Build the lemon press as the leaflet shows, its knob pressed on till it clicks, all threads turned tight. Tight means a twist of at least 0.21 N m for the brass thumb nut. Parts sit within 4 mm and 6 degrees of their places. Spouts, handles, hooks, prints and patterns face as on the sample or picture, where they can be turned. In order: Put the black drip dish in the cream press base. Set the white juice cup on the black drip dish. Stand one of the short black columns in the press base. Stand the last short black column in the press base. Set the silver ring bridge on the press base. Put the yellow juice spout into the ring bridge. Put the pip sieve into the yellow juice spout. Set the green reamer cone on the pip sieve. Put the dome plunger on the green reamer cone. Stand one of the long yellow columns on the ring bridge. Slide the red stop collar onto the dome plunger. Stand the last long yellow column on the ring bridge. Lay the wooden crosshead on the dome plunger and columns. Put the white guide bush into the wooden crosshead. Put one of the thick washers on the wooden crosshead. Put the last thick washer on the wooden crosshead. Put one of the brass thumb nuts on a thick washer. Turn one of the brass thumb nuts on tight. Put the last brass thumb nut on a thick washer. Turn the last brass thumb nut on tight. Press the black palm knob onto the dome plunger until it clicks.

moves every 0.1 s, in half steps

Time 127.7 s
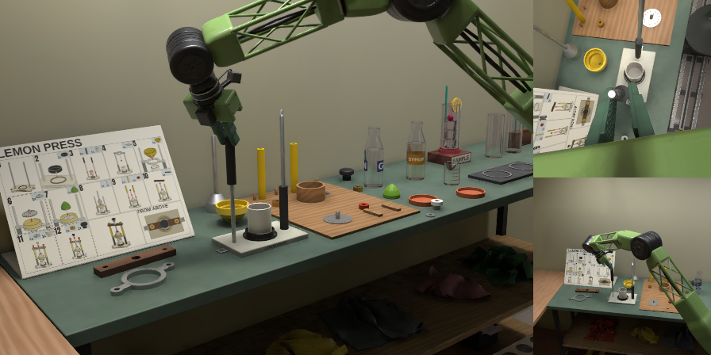C515 R478578603528584547586500449019e572494578

R500600500
R500600500
R500600500
R500594500
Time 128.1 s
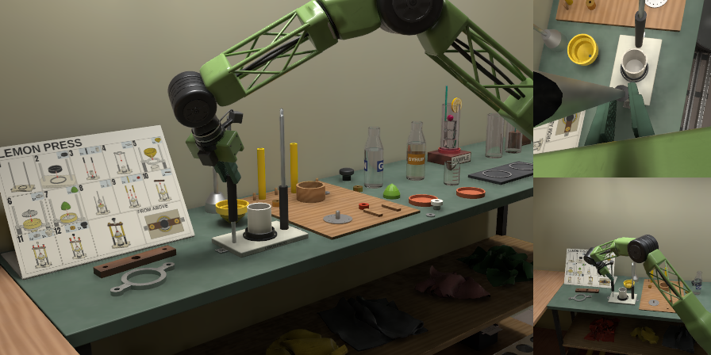C515 R478599603528584547586500449019e567500578

R500574500
R500554500
R500532500
R500518500
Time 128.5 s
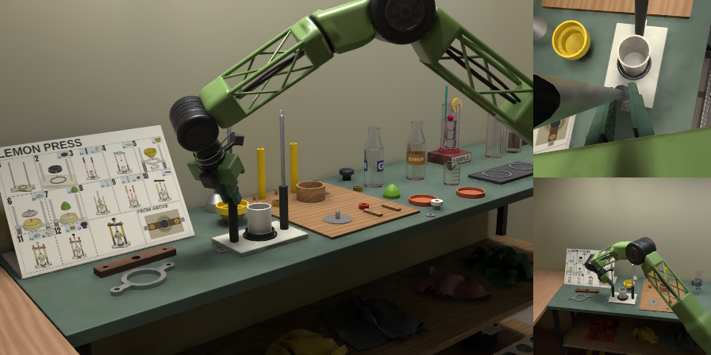C515 R478609603528584547586500449019e563504578

R500508500
hold
hold
R500500500500500500510
hold
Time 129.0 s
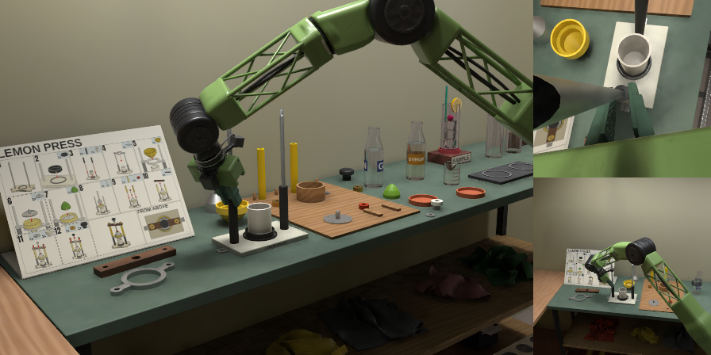C515 R478610603528584547586500449020e563504578

hold
hold
hold
hold
hold
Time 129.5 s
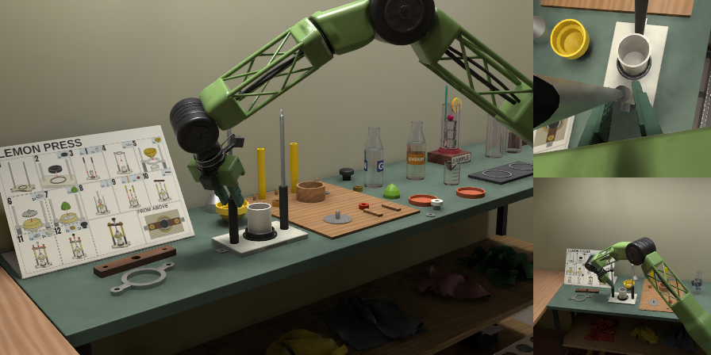C515 R478610603528584547586500449029e563504578

R496490494
R491474485
R484452473498496500500
R476438462496492502500
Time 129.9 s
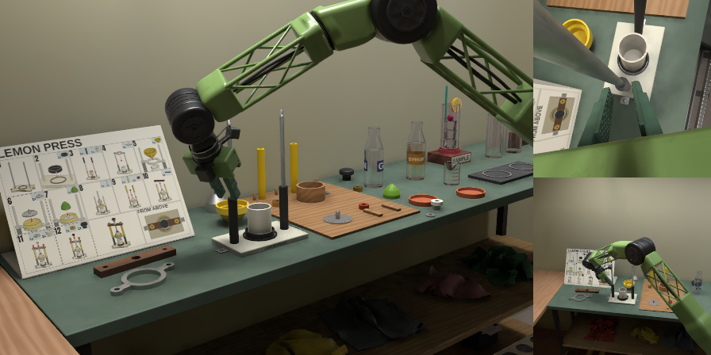C515 R475603598527584546587500451029e564504576

R467432454490484505500
R457438447483476509500
R446454440481470509500
R438476434482468507540
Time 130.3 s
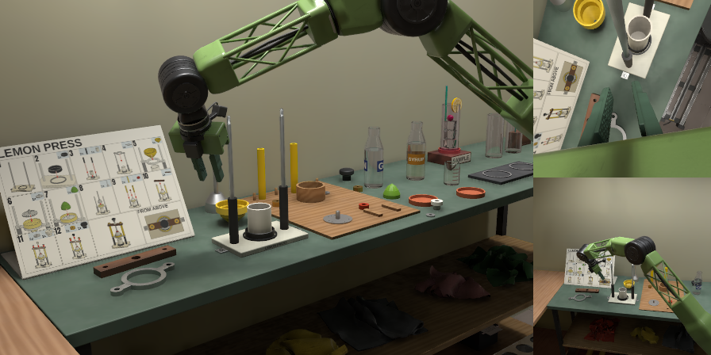C515 R467592588516590541594500465029e567500572

R432506433480470507540
R432526437480470507540
R434546444480470505540
R439560448478470503540
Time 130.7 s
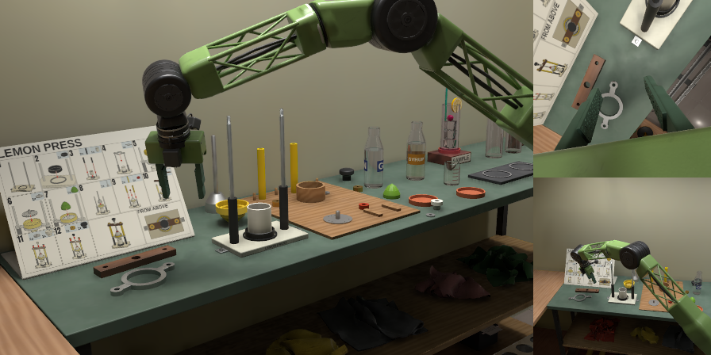C515 R451598573504596528599499489072e562507569

R443568454478470503538
R447570458478468503500
R447574458478468501500
R448574461478470499500
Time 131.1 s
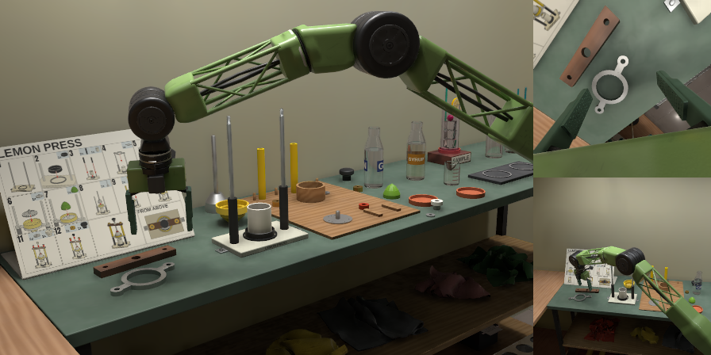C515 R440612564499599513599500512103e554519568

R452572463480472497500
R458564467482474497500
R470546474486480497500
R481530485490488499500
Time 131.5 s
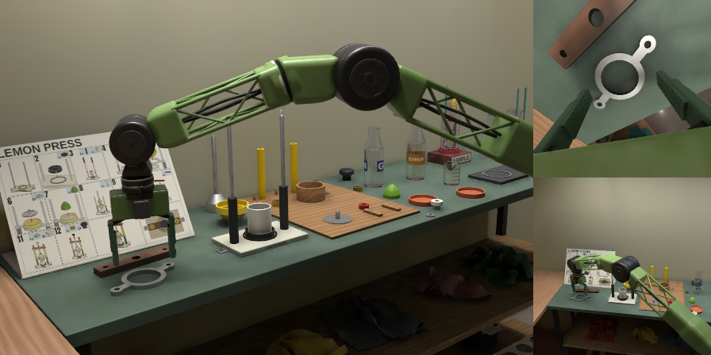C515 R432624557500600501596499529103e545534568

R492512493
hold
hold
R500512500
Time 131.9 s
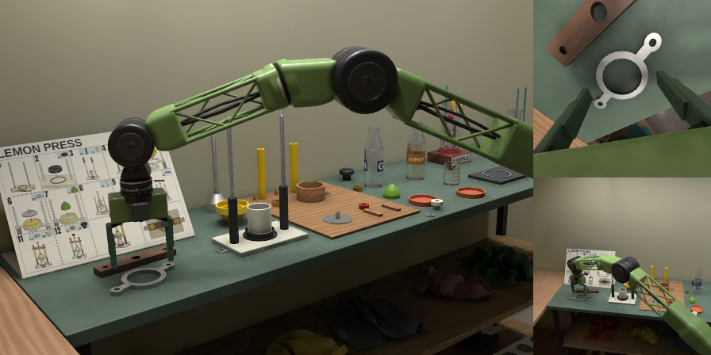C515 R432625557500600500595500530103e544536569

R500524500
R500536500
R500540500
R500534500
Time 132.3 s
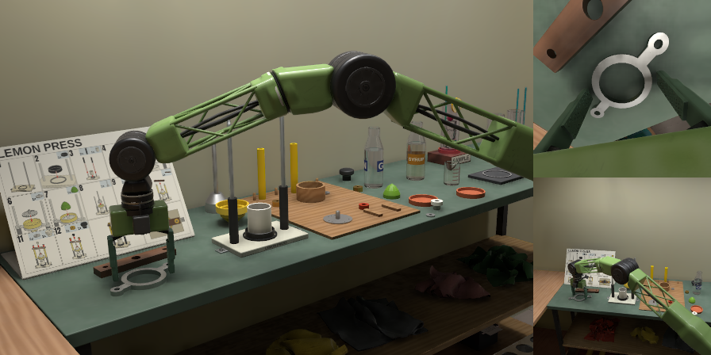C515 R432633557500600500595500530103e543538569

R500522500
hold
R500502500
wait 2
R500500500500500500481
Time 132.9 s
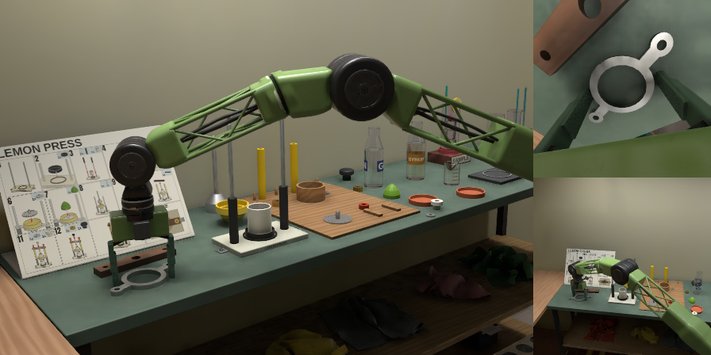C515 R432634557500600500595500530103e542539568

hold
hold
hold
hold
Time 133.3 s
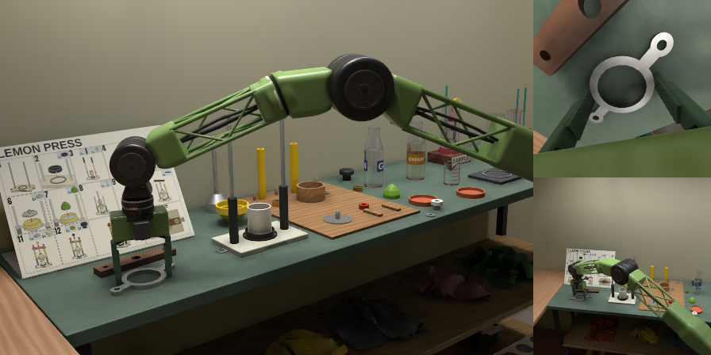C515 R432634557500600500595500530091e542539568

R500500500500500500492
R500492500
R500480500
R500454500
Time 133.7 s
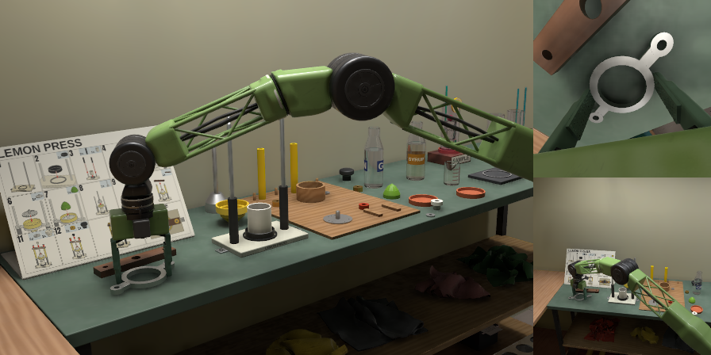C515 R432633557500600500595500530090e543538569

R500428500500504500500
R500404500500506500500
R500396500500506500500
R500392500500506500500
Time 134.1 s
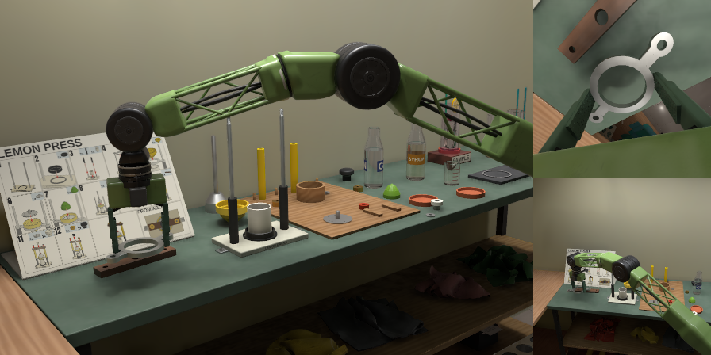C515 R432614557500600500596500527090e545533569

R500392500500508500500
R500392500500508500500
R500394500500506500500
R504392504500506500500
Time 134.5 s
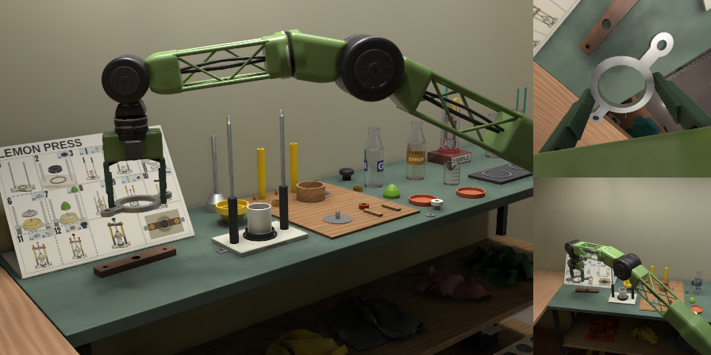C515 R432591557500600500598500521090e547530569

R509394509500506500500
R517396515500506500500
R526398524500508498500
R538408535500508498500
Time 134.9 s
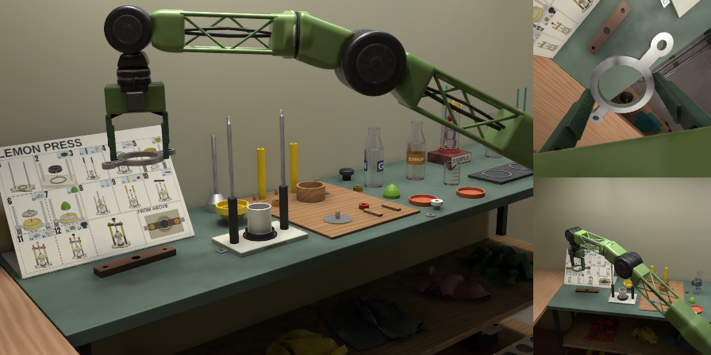C515 R435568560500600500599500517090e548527571

R549418545500506500500
R561426552500506500500
R568438559500506500500
R572456565500508500500
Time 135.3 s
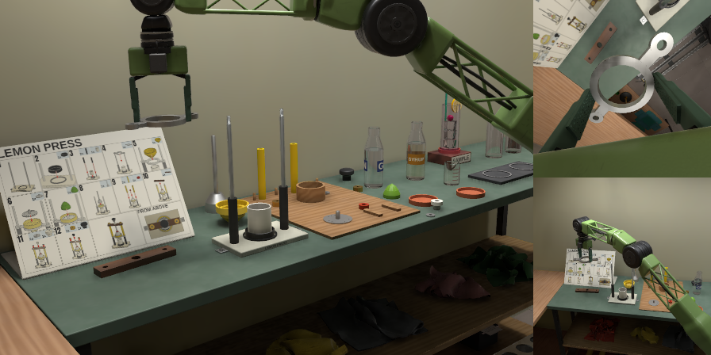C515 R447554571500600500599500512090e561506577

R578462569500508500500
R578472569500506500500
R578478569500506500500
R580478569500508500500
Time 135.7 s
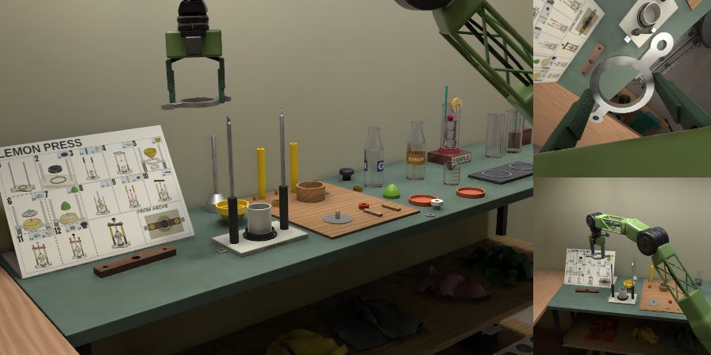C515 R464547586500600500600500507090e580486585

R579480571500508498500
R579486571500506498500
R581494573500506500500
R576506567500506500500
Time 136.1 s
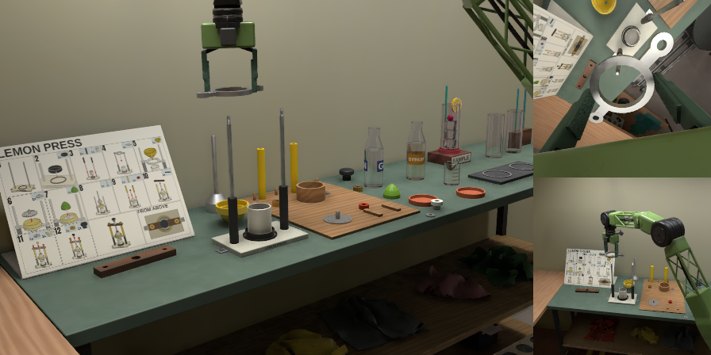C515 R481545601500600500600500501090e596473593

R564520558500506500500
R545530541502506498500
R527530522
R510524507
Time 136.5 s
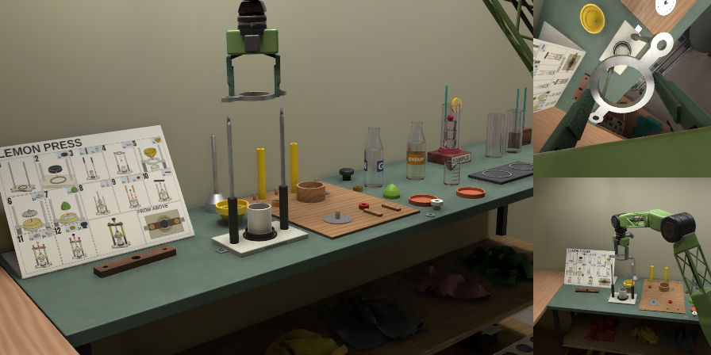C515 R491550610500600500600500498090e604467596

hold
hold
hold
hold
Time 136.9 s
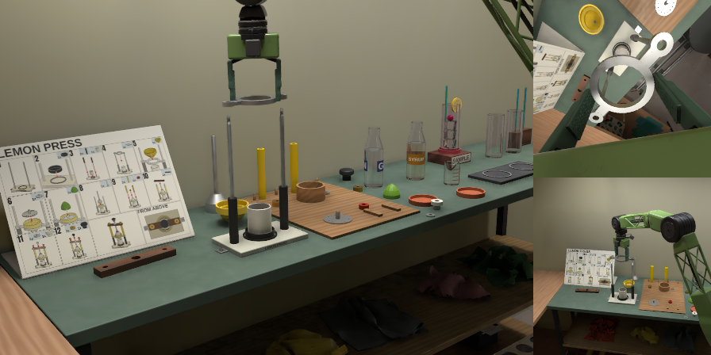C515 R491551611500600500600500498090e604467596

R498512500
R498522502
R500526502
R502520500
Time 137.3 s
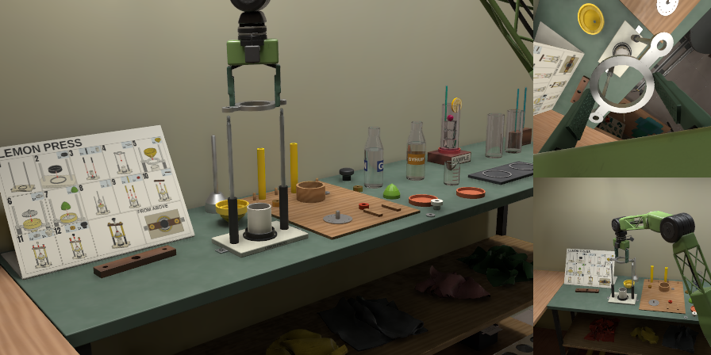C515 R491555611500600500600500498090e603468597

R500516498
R498518500
R500522500
R500530500
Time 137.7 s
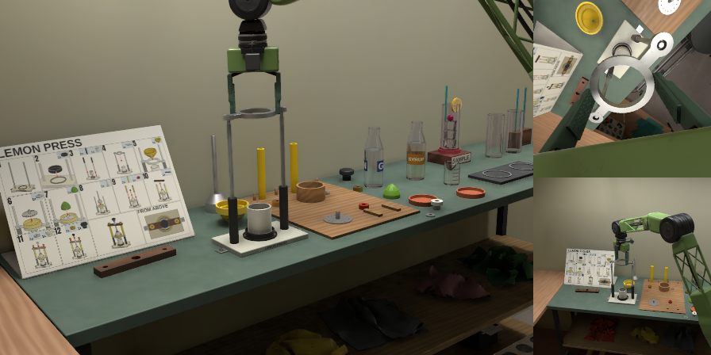C515 R491559611500600500600500498090e602469597

R500538500
R500550500
R500568500
R500586500
